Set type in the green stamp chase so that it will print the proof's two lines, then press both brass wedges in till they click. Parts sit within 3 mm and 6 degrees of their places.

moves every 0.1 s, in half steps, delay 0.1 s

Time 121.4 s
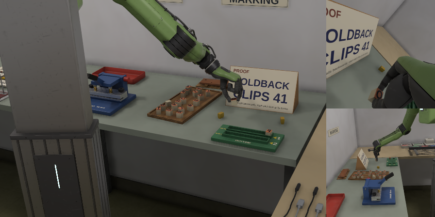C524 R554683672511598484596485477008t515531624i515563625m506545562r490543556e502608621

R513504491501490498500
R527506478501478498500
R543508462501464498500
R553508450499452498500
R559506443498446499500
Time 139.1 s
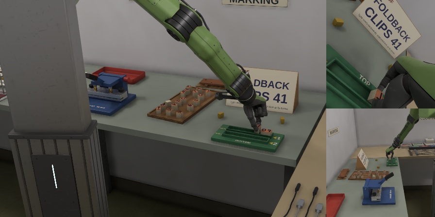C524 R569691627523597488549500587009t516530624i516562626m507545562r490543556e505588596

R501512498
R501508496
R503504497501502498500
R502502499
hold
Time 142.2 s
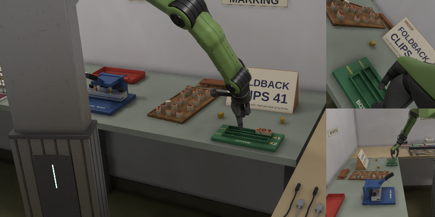C524 R552684621512599493515505599017t515524624i515570626m506543574r490540566e508575587

R499500504 B500500539
B500500549
R499498504 B500500558
B500500565
R499498502 B500500572
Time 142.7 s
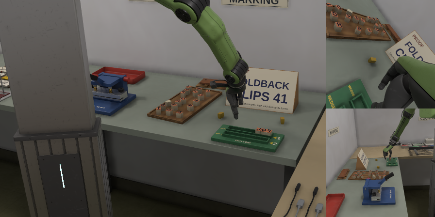C524 R549684650513599496496505600017t515524624i515570626m506543574r490540566e513575609

B500500577
B500500580
R498500501 B500500583
B500500583
B500500582
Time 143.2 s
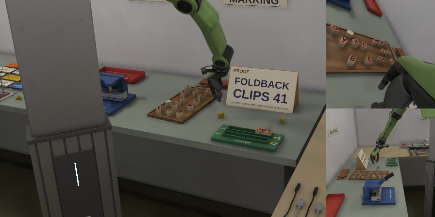C524 R534684691514599500468505595017t515524624i515570626m506543574r490540566e511575641

B500500579
B500500575
B500500569
B500500561
B500500553
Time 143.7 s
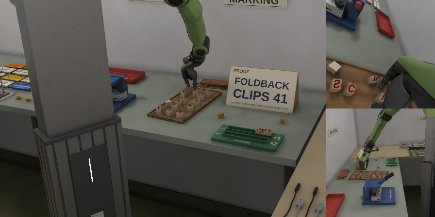C524 R513684721513599503446505584017t515524624i515570626m506543574r490540566e504575665

R502500499 B500500543
B500500532
B500500521
R501500498 B500500510
R503500497
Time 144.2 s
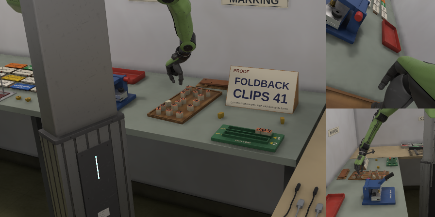C524 R499684735513599505436505577017t515524624i515570626m506543574r490540566e496575679

hold
hold
hold
hold
R493502481500492500500
R486506461500480500500
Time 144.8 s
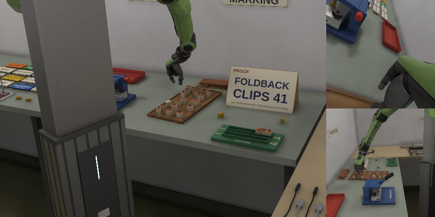C524 R500685734513599505436505577017t515524624i515570626m506543574r490540566e496575679

R476508436499468502500
R468506417501460502500
R463504405503456503500
R461502400505454503500
R460500402508458502500
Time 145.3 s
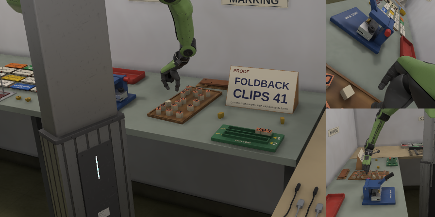C524 R493687715509599510415503553017t515524624i515570626m506543574r490540566e498573670

R464502410511462499500
R470506428513472497500
R477508448511480497500
R486504474507490498500
hold
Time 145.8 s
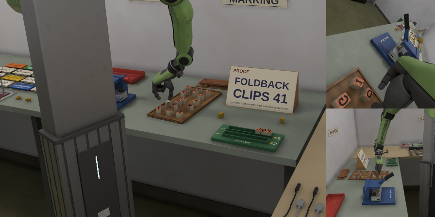C524 R485688697507597522404500528017t515524624i515570626m506543574r490540566e499573660

hold
hold
hold
hold
hold
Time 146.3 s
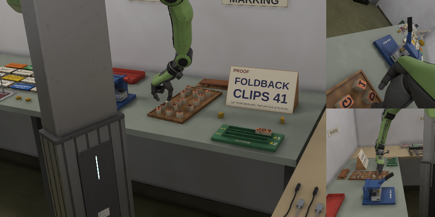C524 R485688696507597522404500528017t515524624i515570626m506543574r490540566e499572660

hold
R495510503504500499500
R491520504509502498500
R491526502511502497500
R494526498511500497500
R499524498511500497500
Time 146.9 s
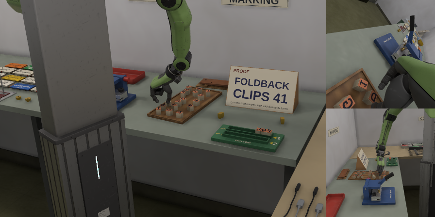C524 R483692697508596528404500529017t515524624i515570626m506543574r490540566e496578656

R499520498509500498500
R500512500
hold
hold
Rt500504500i500494499
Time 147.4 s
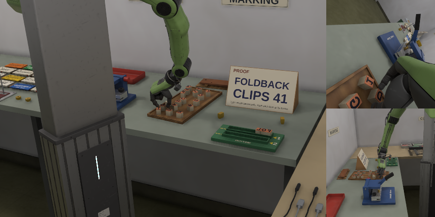C524 R483695697509594533404499529017t515524624i515570626m506543574r490540566e494582655

Rt500505500i500493499
Ri500494500
Rt500504500i500496500
Rt500501500i500499500
Rt501503499i501496499m500500499
Rt501508498i502492498m500500497r500500498
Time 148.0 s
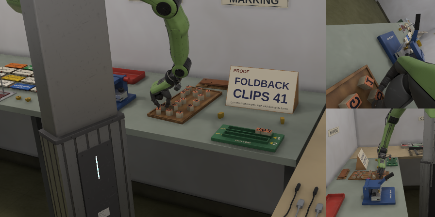C524 R483695697509594533404500529010t515528625i515563626m506543574r490540566e494581655

Rt501511497i502489496r500500497
Rm500500497r500500497
Rt501512497i501489497m500500497r500500497
Rm500500497r500500497
Rm500500497r500500497
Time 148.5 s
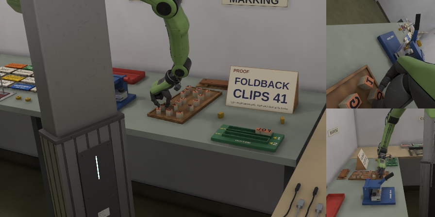C524 R483695697509594533404500529008t515530624i516562625m506544570r490540562e494581655

Rt501511497m500500497r500500497
R500498500
R499484502494498500500m500500497r500501498
R500466506487498503500
R503452521480500505500
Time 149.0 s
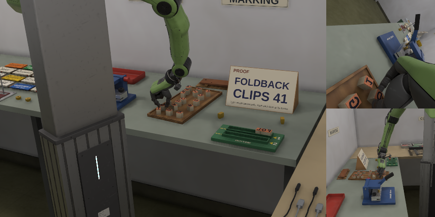C524 R483694697509595531404500528008t515530624i516562625m506544566r490541558e495580655

R506446541476504506500m500501498r500501499
R504454576476514504500
R504468607480524499500
R502482625488536493500r500501499
R504488625494542490500
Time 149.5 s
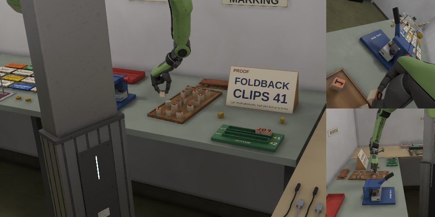C524 R484683714509599510408504539009t515530624i516562625m507545563r490542557e500567677

R507494622501546490500
R509494612507546489500
R509494591508540492500
R507494568510530494500
R503498536507516498500
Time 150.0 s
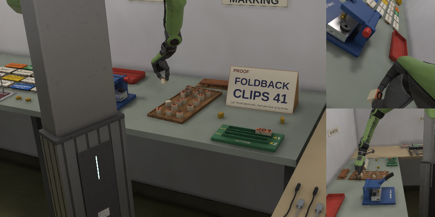C524 R486680742520598506429510570009t515530624i516562625m507545563r490543556e497569687

R501500513504506499500
hold
hold
hold
B500500495
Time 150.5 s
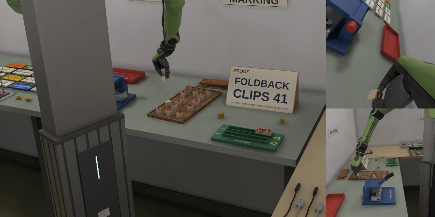C524 R487680745521598507433509573009t515530624i516562625m507545563r490543556e496569687

B500500486
B500500475
B500500464
R501500496 B500500454
B500500446
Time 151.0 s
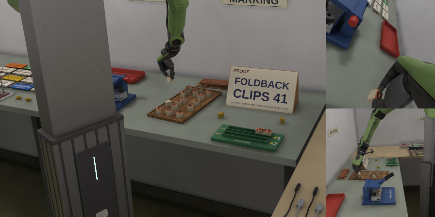C524 R494680739521597506437509577009t515530624i516562625m507545563r490543556e500569681

B500500438
R502498499 B500500432
B500500426
R501498498500502500500 B500500422
B500500418
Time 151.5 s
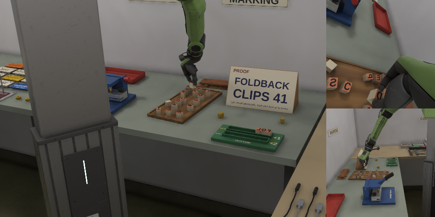C524 R522680711522597501459509591009t515530624i516562625m507545563r490543556e513569650

B500500416
R500500500 B500500415
B500500416
B500500418
B500500423
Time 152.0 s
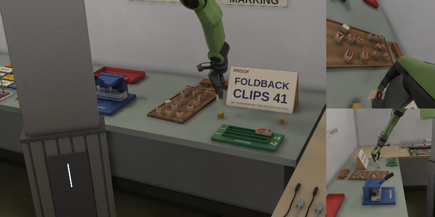C524 R544680671521598494489509599009t515530624i516562625m507545563r490543556e517569615

B500500428
B500500434
B500500441
B500500448
R498500501 B500500457
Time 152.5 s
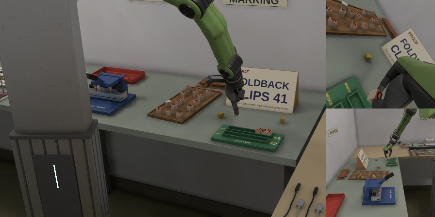C524 R552680635519598489513509599009t515530624i516562625m507545563r490543556e513570588

B500500468
R499498504 B500500479
B500500489
R499498504
R499500502500498500500
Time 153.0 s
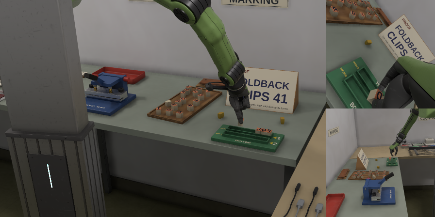C524 R553680622518598487522509597009t515530624i516562625m507545563r490543556e511569580

hold
hold
R502500501500502500500
R514502508501508496500
R527508514504516493500
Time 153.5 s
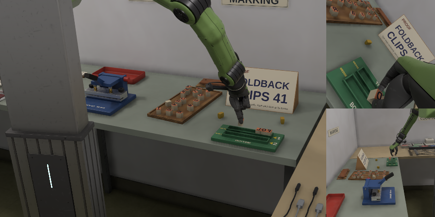C524 R554680623519597487523508597009t515530624i516562625m507545563r490543556e510570581

R540516521505526489500
R543524524504532486500
R539524523502530486500
R530518518501524490500
R517510513
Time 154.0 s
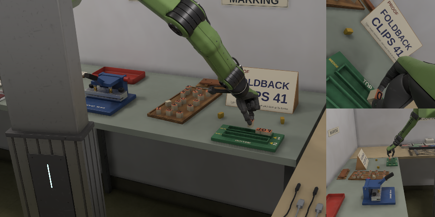C524 R564685628525596485546502589009t515530624i516562625m507545563r490543556e506581584

R507504506501504498500
hold
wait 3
R502500501
hold
R500500500500500500500
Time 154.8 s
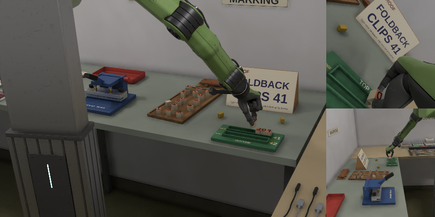C524 R565686628526595485547501588009t515530624i516562625m507545563r490543556e506583585

hold
R500500500
hold
R500506500
R497514503499500498500
R495520503
R497520503501500498500
R500518500501500498500
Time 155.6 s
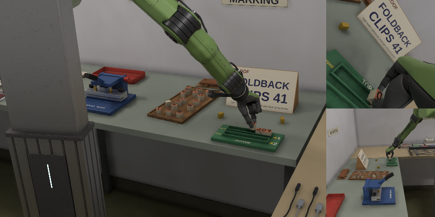C524 R565688629528595485547500588009t515530624i516562625m507545563r490543556e504586586

R499516502501500498500
R500514500501500498500
R500514500
R501510498
R503506497501500498500
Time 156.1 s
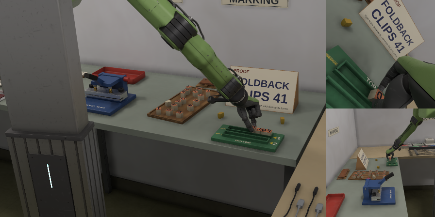C524 R565693629529594485547499588009t515530624i516562625m507545563r490543556e501591589

R503502497
hold
R501500498
hold
hold
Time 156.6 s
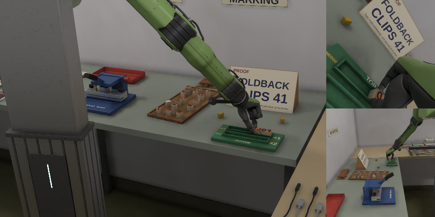C524 R565693628530594485547499588008t515530624i516562625m507545563r490543556e501592590

hold
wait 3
Rt501505499i501494498
Rt501500500i500499500
Rt500498500i500501500
Rt500497500i500502500
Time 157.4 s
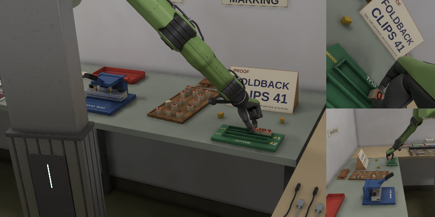C524 R565693628530594485547499588011t516529624i515564626m507545563r490543556e501592590

Rt500497500i500503500
Rt500499500
R498500499
Ri500501500m500499505r500498504
R500490500501500502500t500498500i500503499m500500506r500499505
R502472501501500504500r500499505
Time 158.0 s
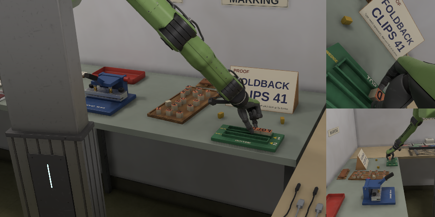C524 R565693628530594485548499588014t516527624i515567626m507544566r490542558e501591589

R500460506500510506500t499498500m500500502r500499506
R497462520502524509500m500500502
R494472531506540508500m500500502r500499503
R490486539507552506500m500500502r500500502
R485496540508558502500m500500502
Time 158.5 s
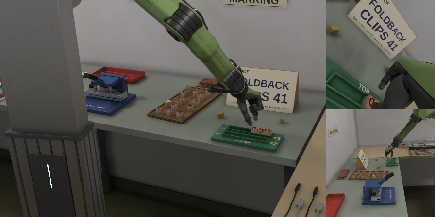C524 R564686631522596484561500579017t515525624i515569625m507544570r490540565e505584586

R479498538508560502500m500500502
R478498536508560500500m500500502
R474498534508560500500
R470498533508558500500m500500502
R466498532508556502500
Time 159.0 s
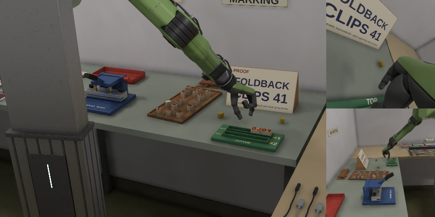C524 R558685642510598483595496532017t515524624i515570625m507544573r490540566e501593592

R470500527506550502500
R475500522506540502500
R484500514504526501500
hold
R498500499
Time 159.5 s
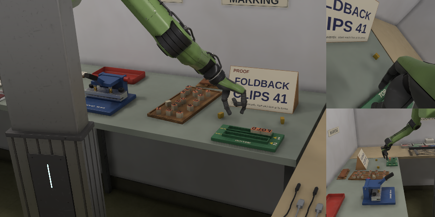C524 R552685648503599486600496497017t515524624i515570625m507544574r490540566e497599597

hold
hold
B500500505
B500500519
R499498502 B500500538
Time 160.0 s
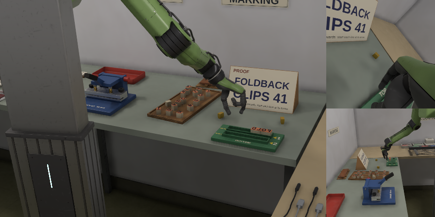C524 R551685649503599486600497498017t515524624i515570625m507544574r490540566e498599599

R499498504 B500500553
B500500557
R499500504 B500500550
B500500534
R499500496
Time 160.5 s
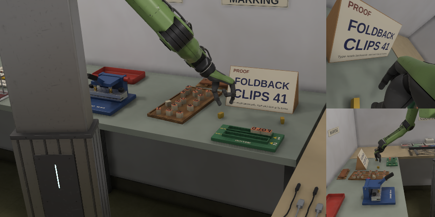C524 R544685675506599486599497516017t515524624i515570625m507544574r490540566e500599616

R502500494
hold
hold
hold
hold
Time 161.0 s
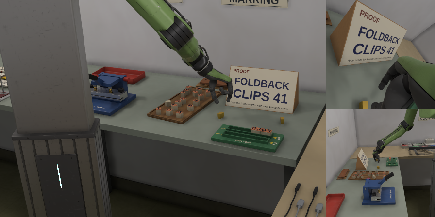C524 R543685676506599486599497517017t515524624i515570625m507544574r490540566e500599616

R492500506502510501500
R483502510504524501500
R471502517503538503500
R463502523503548503500
R457502530505552503500
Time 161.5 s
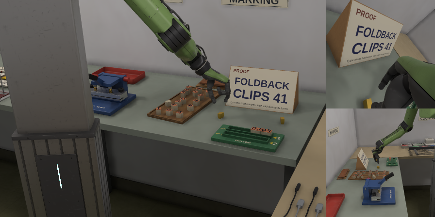C524 R539685678502599488600498497017t515524624i515570625m507544574r490540566e496604622

R455500529505556503500
R452500531504556501500
R450500530504556501500
R446502531502556501500
R444502532502556501500
